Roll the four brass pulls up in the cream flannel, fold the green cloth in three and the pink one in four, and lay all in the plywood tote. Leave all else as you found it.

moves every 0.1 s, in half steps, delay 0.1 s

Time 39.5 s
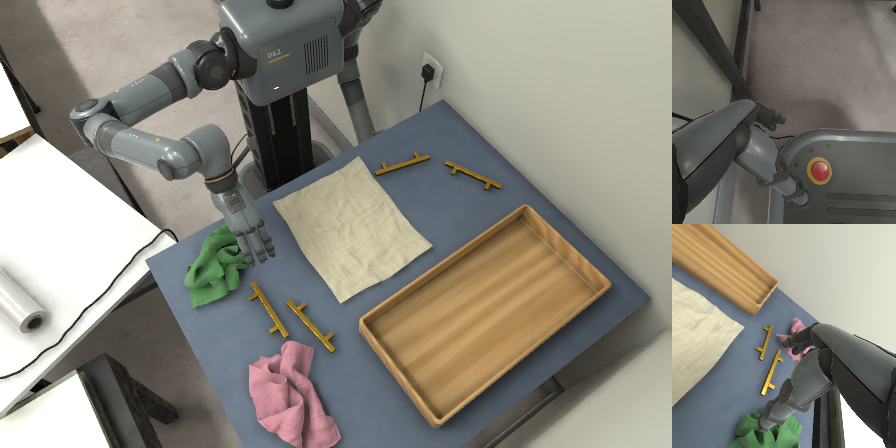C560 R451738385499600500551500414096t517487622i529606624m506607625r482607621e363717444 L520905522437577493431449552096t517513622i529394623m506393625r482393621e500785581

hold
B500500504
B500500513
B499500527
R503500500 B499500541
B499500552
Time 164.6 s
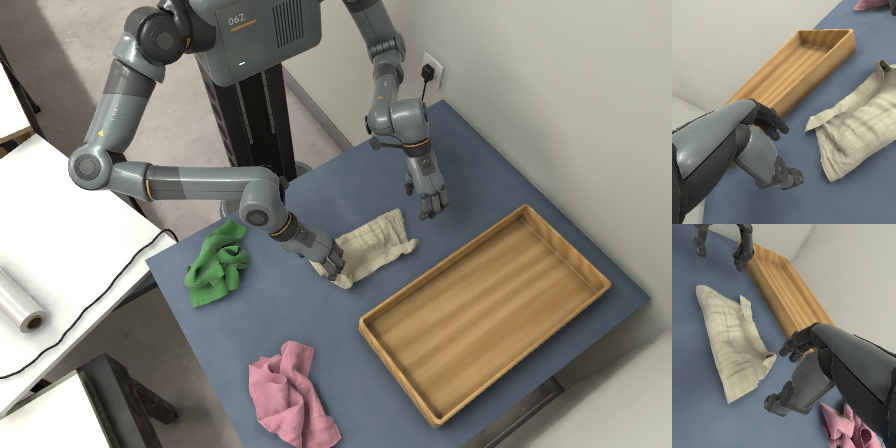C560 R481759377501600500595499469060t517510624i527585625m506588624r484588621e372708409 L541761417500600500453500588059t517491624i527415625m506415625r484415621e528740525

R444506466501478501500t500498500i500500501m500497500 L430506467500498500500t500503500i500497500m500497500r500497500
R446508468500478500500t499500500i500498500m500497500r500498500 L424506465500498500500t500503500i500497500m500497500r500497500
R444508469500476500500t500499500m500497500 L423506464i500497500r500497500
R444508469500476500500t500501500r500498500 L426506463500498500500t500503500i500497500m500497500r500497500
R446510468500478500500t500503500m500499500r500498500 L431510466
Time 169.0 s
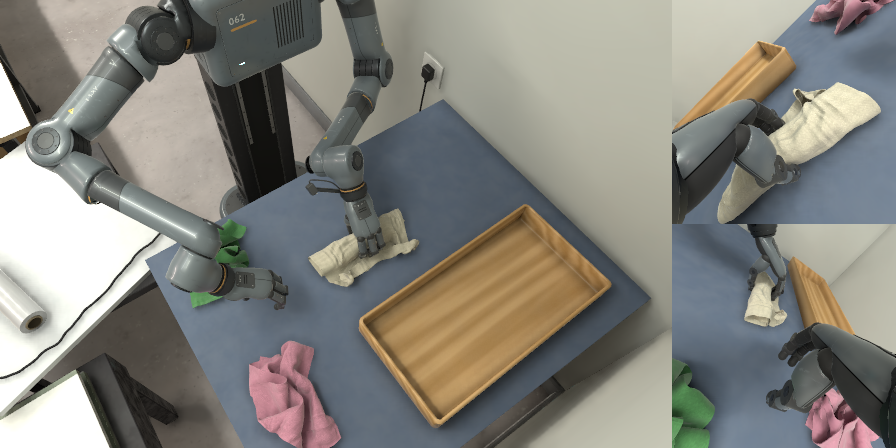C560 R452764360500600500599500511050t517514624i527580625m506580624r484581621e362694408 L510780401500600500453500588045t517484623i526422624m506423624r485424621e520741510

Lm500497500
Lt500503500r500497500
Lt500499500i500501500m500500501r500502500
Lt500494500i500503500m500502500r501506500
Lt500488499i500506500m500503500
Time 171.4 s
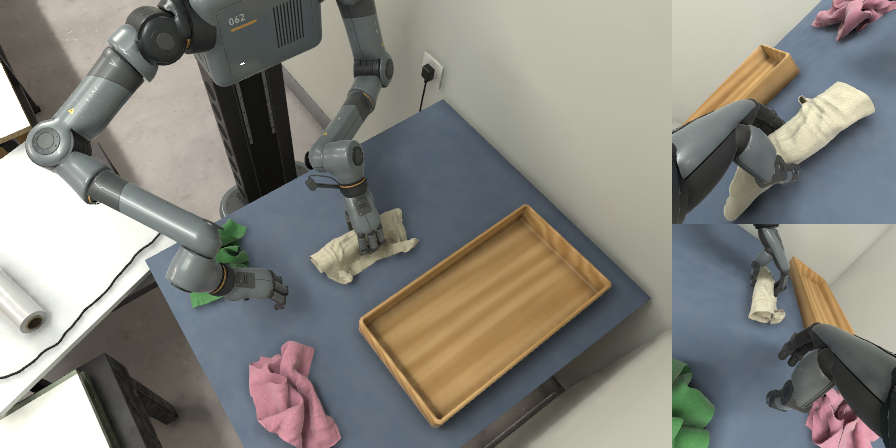C560 R452764360500600500599500511050t517514624i527580625m506580624r484581621e362694408 L510774401500600500453500588043t517482624i526422625m506423625r485424621e520741509

L503474500
L503476500
L504476501
L506476500
L506478500
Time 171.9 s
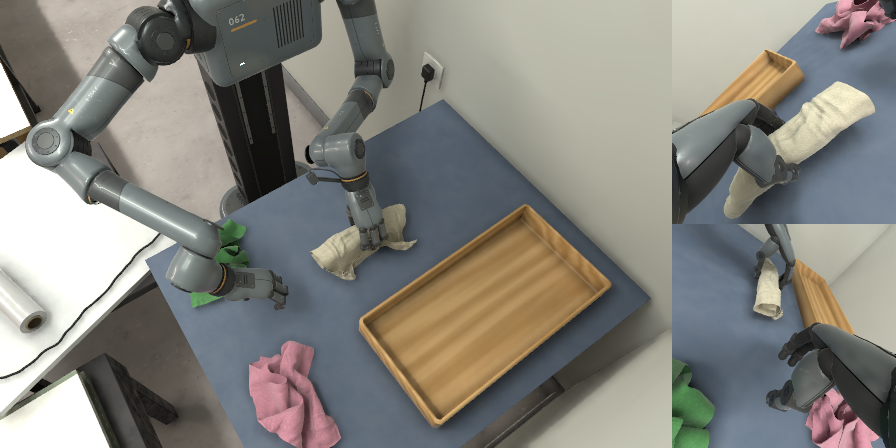C560 R452764360500600500599500511050t517514624i527580625m506580624r484581621e362694408 L511769401500600500453500588043t517482624i526422625m506423625r485424621e521741509

L506480500
L506480500e510496495
L504482501
L504488501
hold
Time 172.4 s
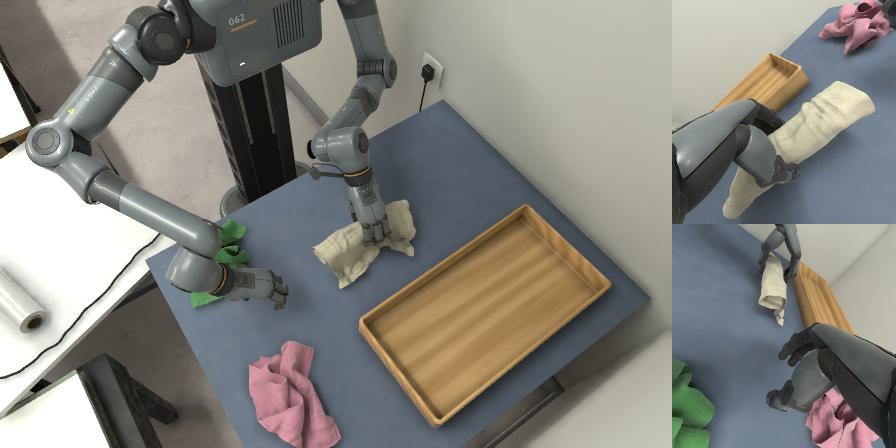C560 R452764360500600500599500511050t517514624i527580625m506580624r484581621e362694408 L512764401500600500453500589043t517482624i526422625m506423625r485424621e522740507

L500496500
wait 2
R501496501 L513490506501500501500
R501494501 L529484515503498503500
R503490503 L547476523503498503500i499514498
R504488504 L558472528506498502500
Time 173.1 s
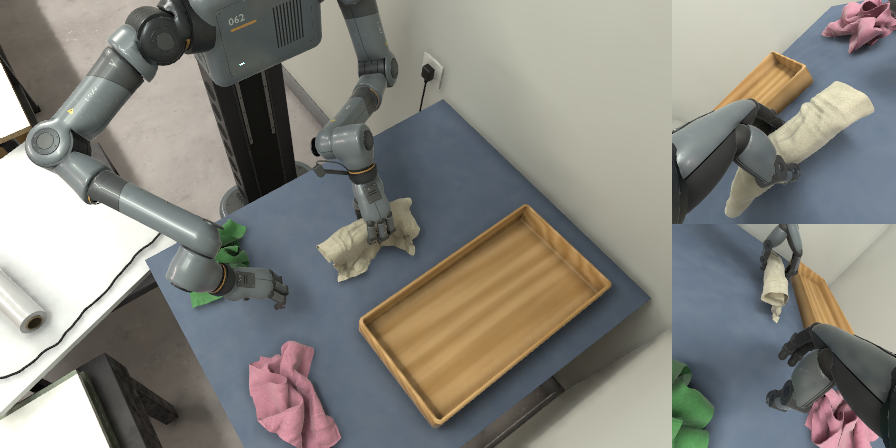C560 R453764360500600500599500511050t517514624i527580625m506580624r484581621e362694408 L515762403499600501453499588043t517482624i526422625m506423625r485424621e523740508

R504486504 L564472527506498502500
R504486504 L565476526506498502500
R504488501 L565480526507498504500
R504488501e502490494 L565486526507498504500
R504488504 L565492523509498502500
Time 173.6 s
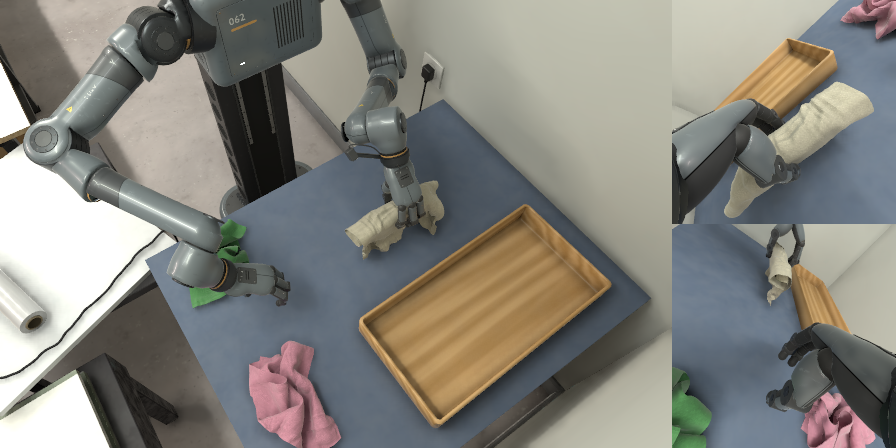C560 R454760361500600500599500511050t517514624i527580625m506580624r484581621e362691407 L534756411495600507451491587043t517482624i526422625m506423625r485424621e531738513

R503488505 L568496523509496502500e529486510
R504488504 L569496521509496505500
R506488502 L570498517509498505500
R504488504 L570500514510498504500
R503488503 L570500514512498505500
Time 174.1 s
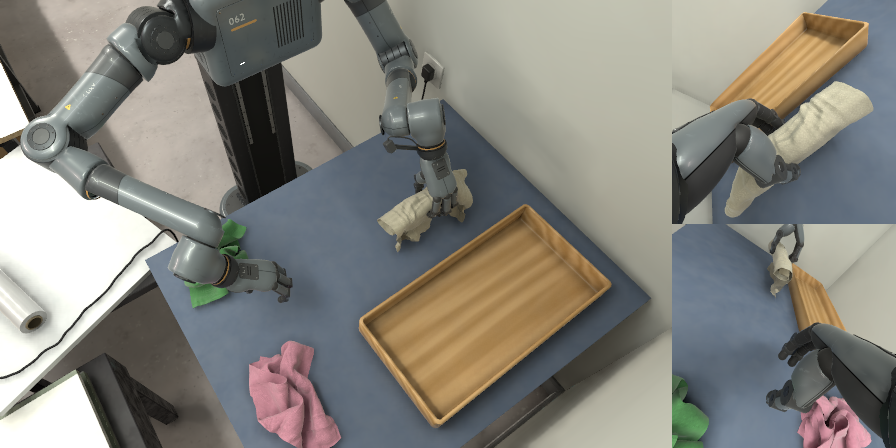C560 R456757362500600500599500511050t517514624i527580625m506580624r484581621e362690407 L553755417490598515450482585043t517482624i526422625m506423625r485424621e538734514

R503488503 L566500513509498505500
R504490504 L559502512507498504500
R503492503 L546502509506498502500
R501494501 L533500505504498501500
L517498502
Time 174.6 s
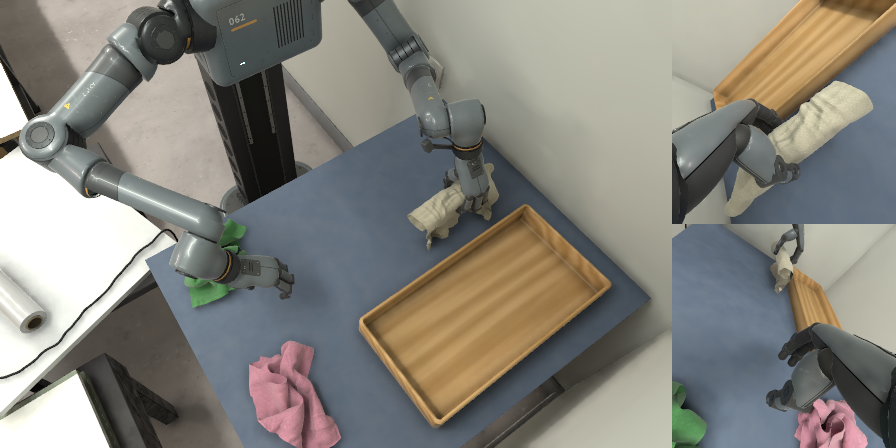C560 R457754362500600500599500511050t517514624i527580625m506580624r484581621e362689407 L569757420486596523449473582043t517482624i526422625m506423625r485424621e543731513

hold
L499498501500500500500
hold
hold
hold
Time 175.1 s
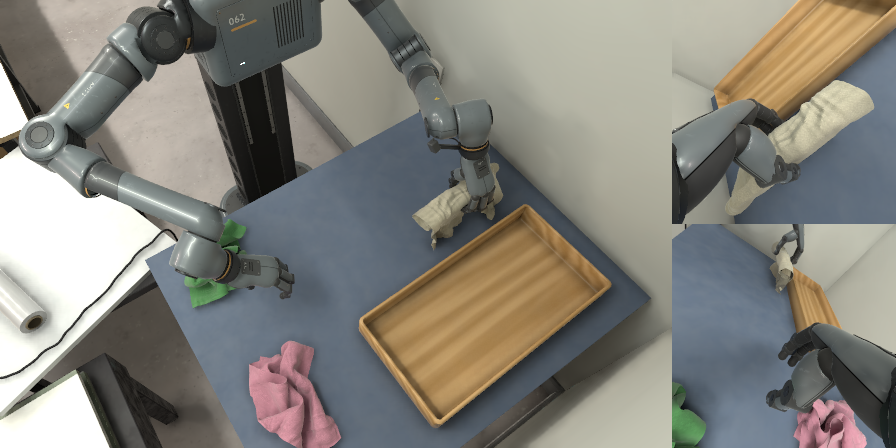C560 R457754362500600500599500511050t517514624i527580625m506580624r484581621e362689407 L570757421485596523449473582043t517482624i526422625m506423625r485424621e543730513

B501500500
L499496499 B503500500
B504500500
B505500500
B507500500
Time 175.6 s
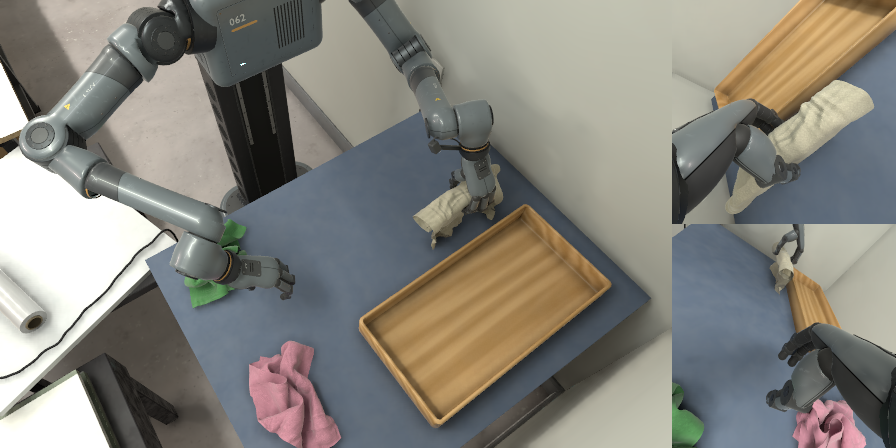C560 R457754361500600500599500511050t517514624i527580625m506580624r484581621e363689405 L570757419485596523449473582043t517482624i526422625m506423625r485424621e544730511

B508500500
B509500500
B509500500
B510500500
B510500500
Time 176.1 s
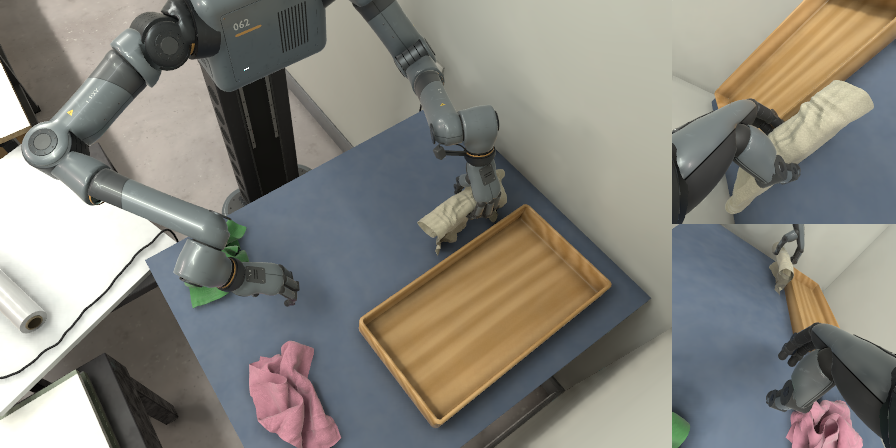C560 R460754357500600500599500511050t517514624i527580625m506580624r484581621e366689401 L573757415485596523449473582043t517482624i526422625m506423625r485424621e547730507

B510500500
B510500500
B509500500
B508500500
B507500500
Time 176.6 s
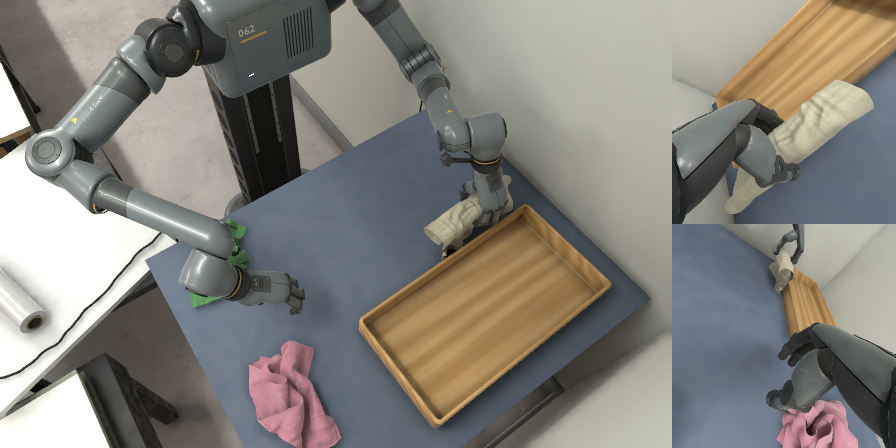C560 R463754353500600500599500511050t517514624i527580625m506580624r484581621e368689398 L576757411485596523449473582043t517482624i526422625m506423625r485424621e549730503

B506500500
B505500500
B504500500
hold
hold
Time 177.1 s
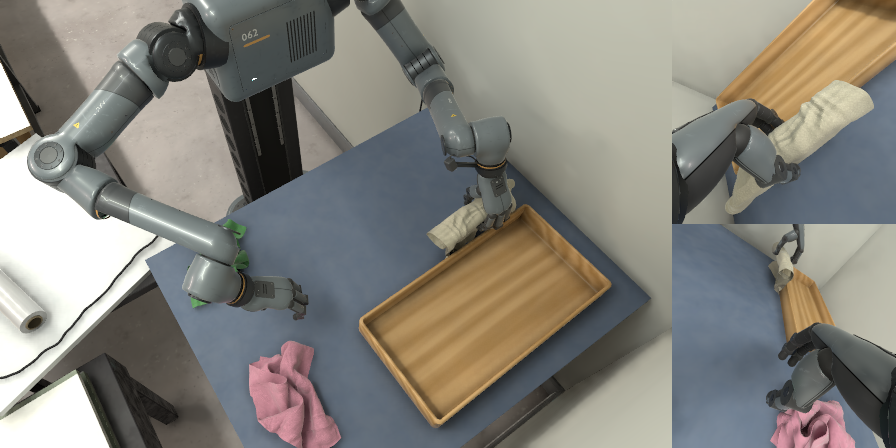C560 R464754350500600500599500511050t517514624i527580625m506580624r484581621e370689395 L578757408485596523449472582043t517482624i526422625m506423625r485424621e551730500

B501500500
B503500500
B505500500
B506500500
B507500500
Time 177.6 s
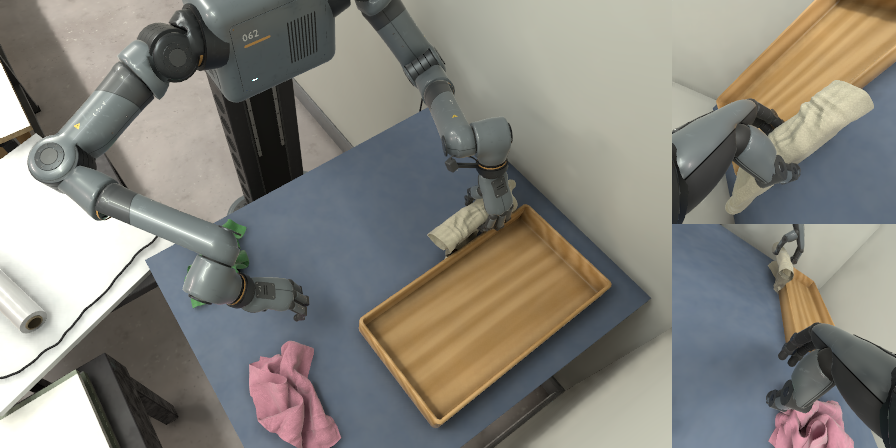C560 R465754349500600500599500511050t517514624i527580625m506580624r484581621e371689393 L578756407485596523449473582043t517482624i526422625m506423625r485424621e552730499

B508500500
B509500500
B510500500
L500498500 B510500500
B510500500
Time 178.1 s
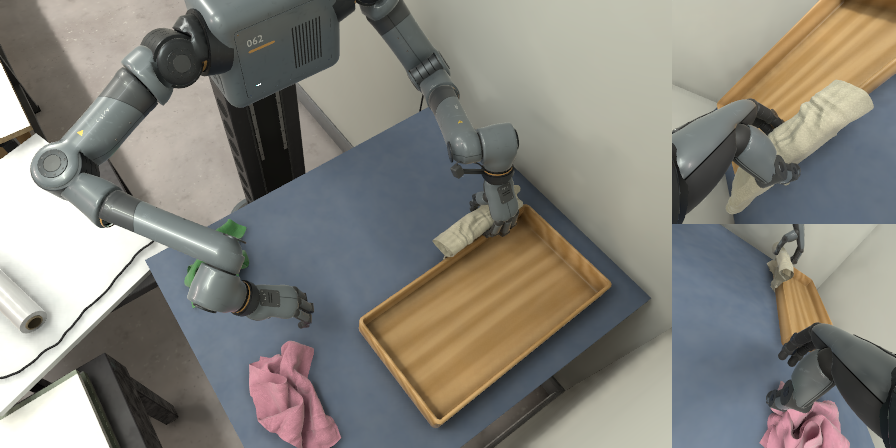C560 R468754345500600500599500511050t517514624i527580625m506580624r484581621e373689389 L581756403485596523449473582043t517482624i526422625m506423625r485424621e554730495

B510500500
B509500500
B508500500
B507500500
B506500500
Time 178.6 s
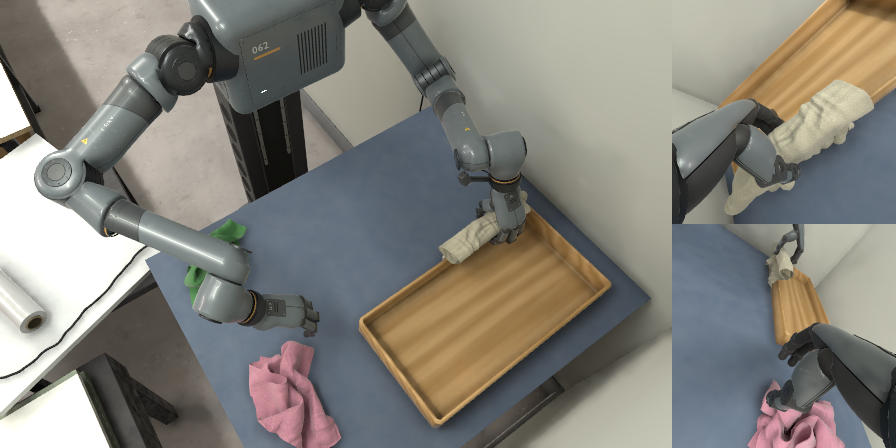C560 R470754341500600500599500511050t517514624i527580625m506580624r484581621e376689385 L584757399485596523449473582043t517482624i526422625m506423625r485424621e557730491

B505500500
B504500500
hold
B501500500
B503500500
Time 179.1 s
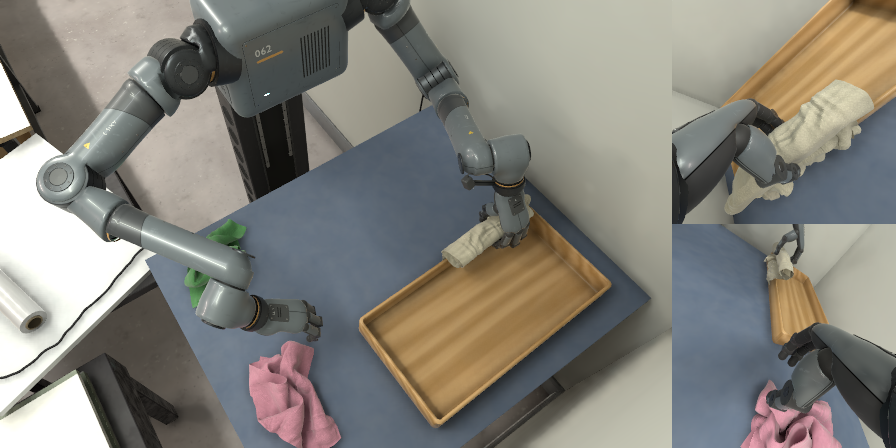C560 R472754339500600500599500511050t517514624i527580625m506580624r484581621e377689383 L585757397485596523449472582043t517482624i526422625m506423625r485424621e558730489

B506500500
B507500500
B508500500
B508500500
B506500500
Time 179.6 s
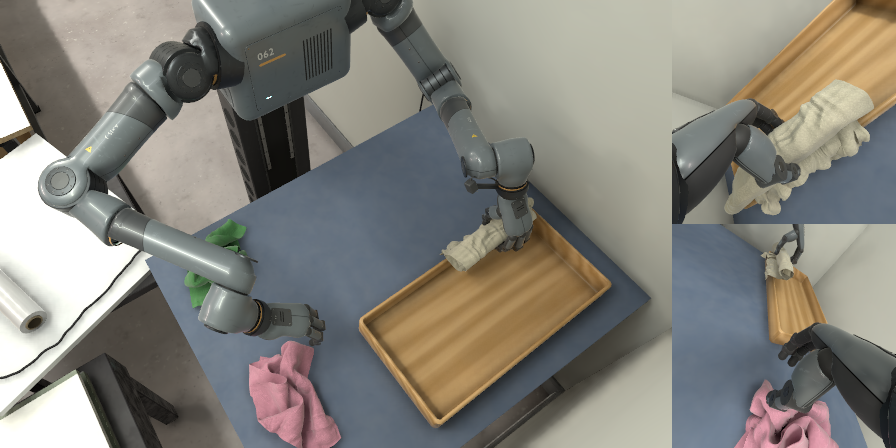C560 R473754336500600500599500511050t517514624i527580625m506580624r484581621e379689380 L587757394485596523449472582043t517482624i526422625m506423625r485424621e560730486

hold
hold
hold
hold
hold
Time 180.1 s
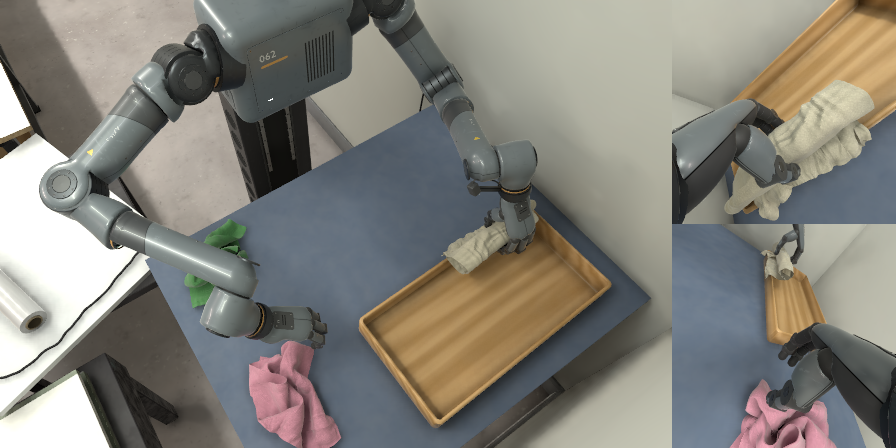C560 R474754335500600500599500511050t517514624i527580625m506580624r484581621e379689380 L587756394485596523449473582043t517482624i526422625m506423625r485424621e560730485

L504500493
L508502488501500501500
L512506481
L515510474503500500500
L517512472
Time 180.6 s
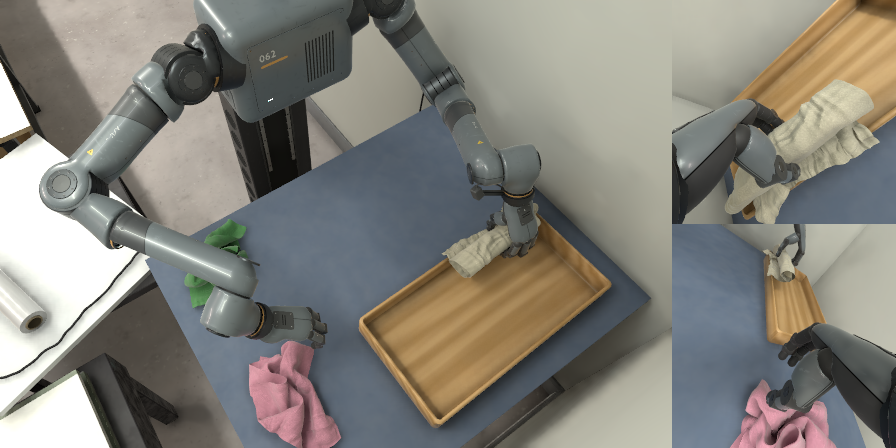C560 R474754335500600500599500511050t517514624i527580625m506580624r484581621e379689380 L589758390485596524450471581043t517482624i526422625m506423625r485424621e561729481

L517510475501500501500
L516512476
L516514476
L514516478
L513518479499500499500
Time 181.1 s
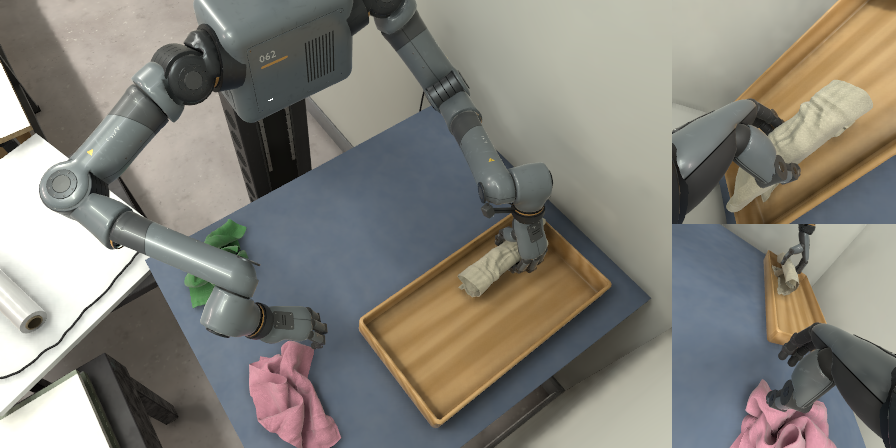C560 R474754335500600500599500511050t517514624i527580625m506580624r484581621e379689380 L594763383484595526450470581043t517482624i526422625m506423625r485424621e562726474

L513518479497500497500
L516518479
L516518479497500497500
L514518478497500497500
L513514477496500496500
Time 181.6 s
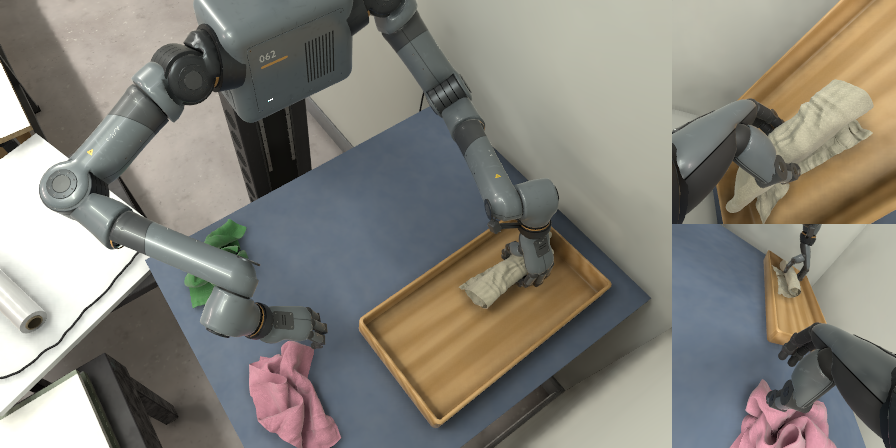C560 R474754335500600500599500511050t517514624i527580625m506580624r484581621e379689380 L598769377485596524449472581043t517482624i526422625m506423625r485424621e562724469

L513512477491500495500
L516512476490500494500
L517510478488500492500
L516508476488500492500
L516508476490500494500
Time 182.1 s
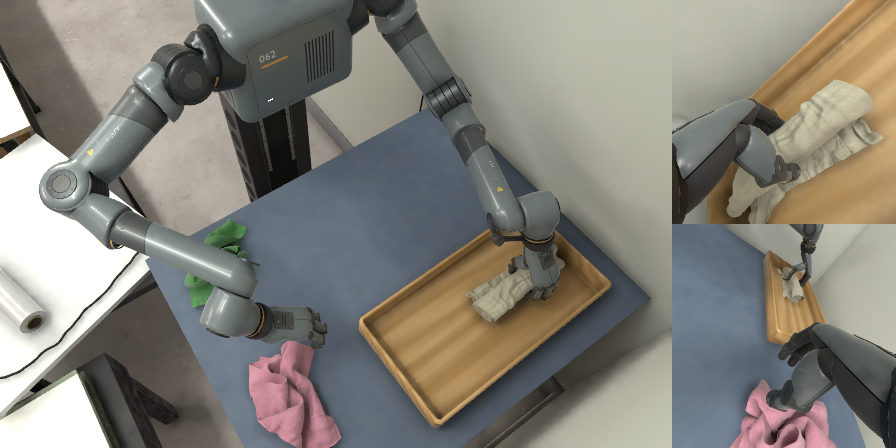C560 R474754335500600500599500511050t517514624i527580625m506580624r484581621e379689380 L603773370490598516448481583043t517482624i526422625m506423625r485424621e561723466

L515506474488500492500
L515504474485500492500
L514502478487500494500
L513500482490500494500
L510498485493500493500
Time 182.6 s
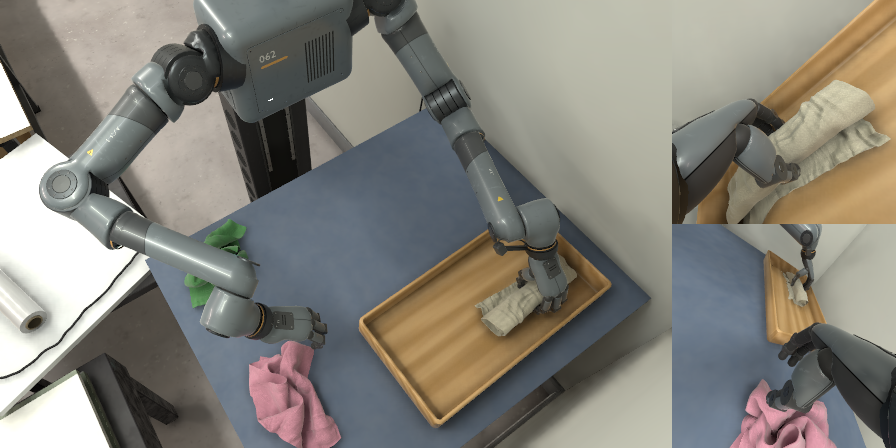C560 R474754335500600500599500511050t517514624i527580625m506580624r484581621e379689380 L607775363496600505447494585043t517482624i526422625m506423625r485424621e560722463

L508498488493500496500
hold
L501496499499500499500
hold
hold
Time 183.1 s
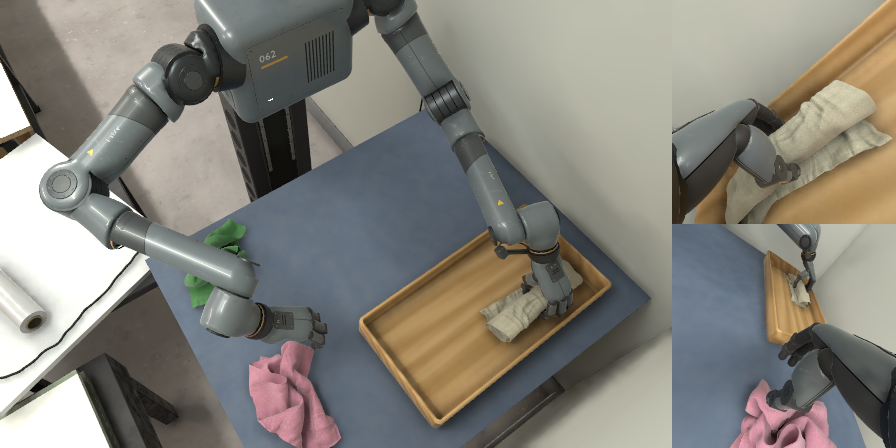C560 R474754335500600500599500511050t517514624i527580625m506580624r484581621e379689380 L609775361499600501447498585043t517482624i526422625m506423625r485424621e560722463

hold
L499498501
L499500501
L500502500
L500504500
L499504499
L499504501
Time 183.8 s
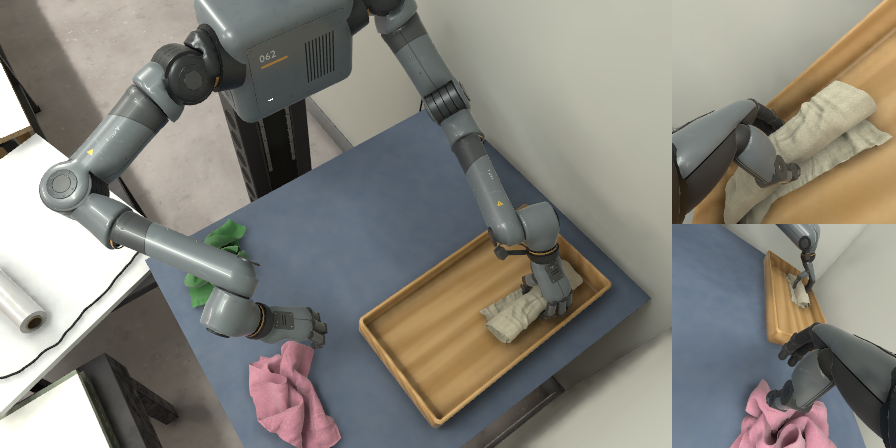C560 R474754335500600500599500511050t517514624i527580625m506580624r484581621e379689380 L609776361499600501447498585043t517482624i526422625m506423625r485424621e560722462

L499502501
hold
L500498500
hold
hold
hold
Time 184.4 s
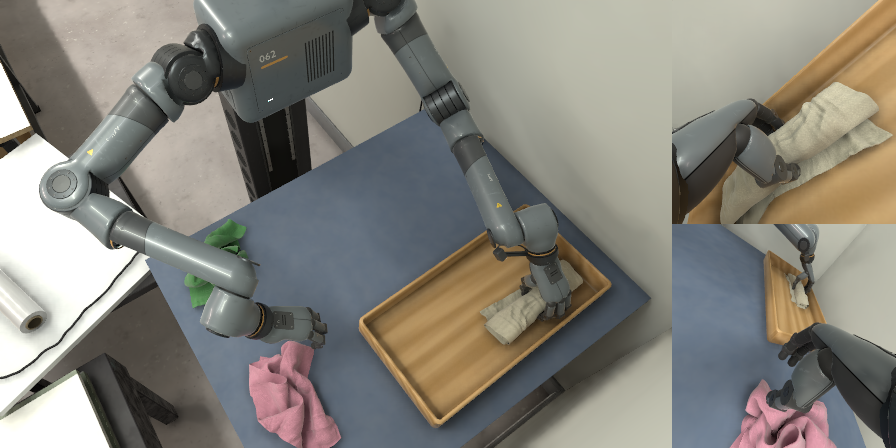C560 R474754335500600500599500511050t517514624i527580625m506580624r484581621e379689380 L609778361499600501447498585043t517482624i526422625m506423625r485424621e560722462

hold
L500500500
hold
L499502501
L499504501
L500498500
hold
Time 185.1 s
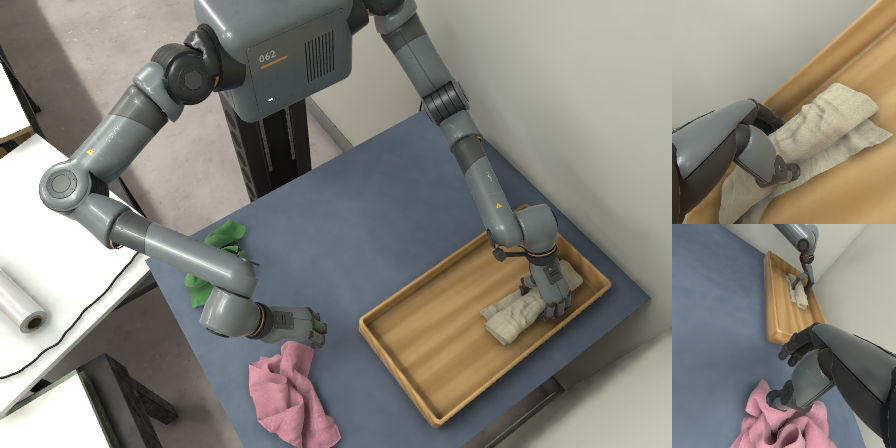C560 R474754335500600500599500511050t517514624i527580625m506580624r484581621e379689380 L609778361499600501447498585043t517482623i526422625m506423625r485424621e560722462

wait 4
L500496500
L500498500t501482497i499511499m500505499r500501499
Lt500495499i500502499m500498499r500496500
Lt500507500i501494500m500493500r499491500
Lt500510500i501493500m500492500r499490500
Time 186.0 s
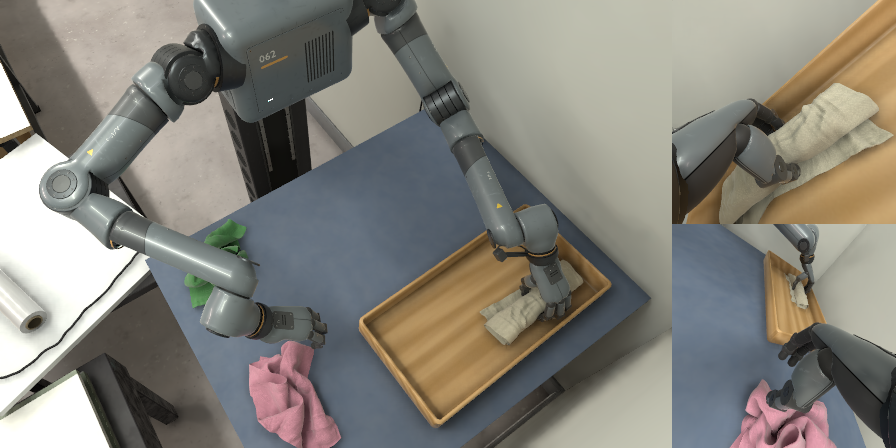C560 R474754335500600500599500511050t517514624i527580625m506580624r484581621e379689380 L609778361499600501447498585044t517482624i526422625m506422625r485423621e560722462

Lt500512500i501493500m500493500
Lt500507500
Lt500502500i500499500m500499500
hold
hold
L499490501
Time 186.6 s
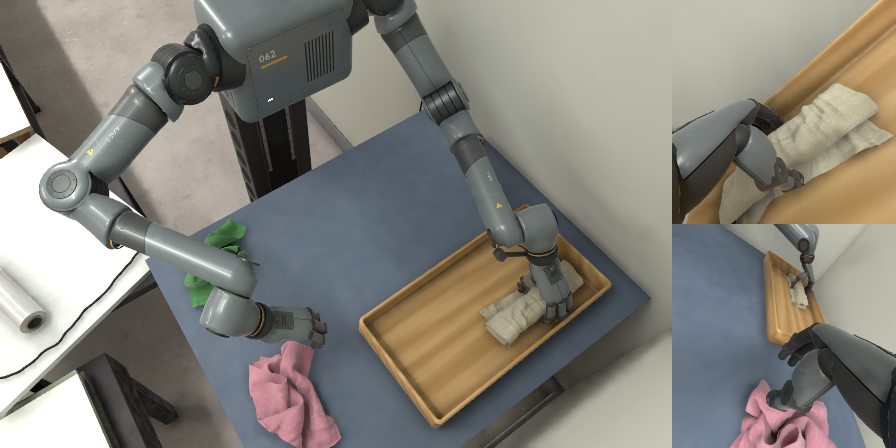C560 R474754335500600500599500511050t517514624i527580625m506580624r484581621e379689380 L609778361499600501447498585063t517493624i527414625m506414625r484414621e560722462

L499478501
L501468501499500499500
L501462501
L500460500
L499462501499502499500t500499500r500502500
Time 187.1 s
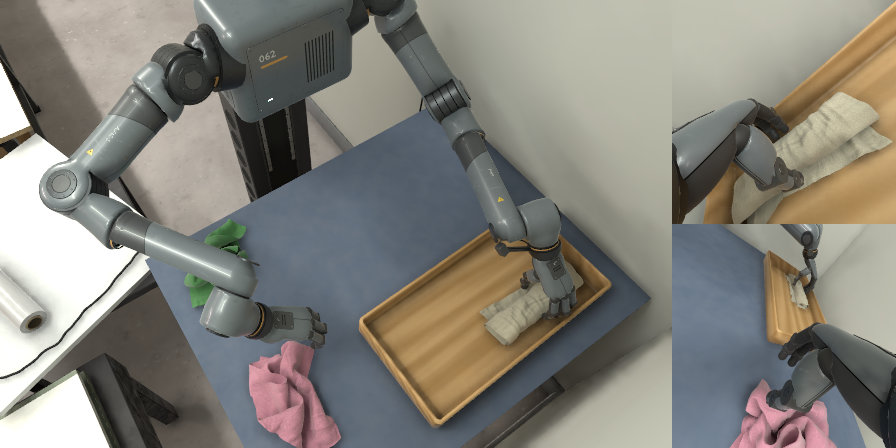C560 R474754335500600500599500511050t517514624i527580625m506580624r484581621e379689380 L609770361500600501447499585062t517493624i527414625m506414625r484414621e561722464

L497466503i500501500m500501500r500501500
L493470507t500498500i500502500m500502500r500502500
L489468512t500495500m500501500
L484470518t500498500m500502500
L480472522501502501500t500497500i500502500r500501500
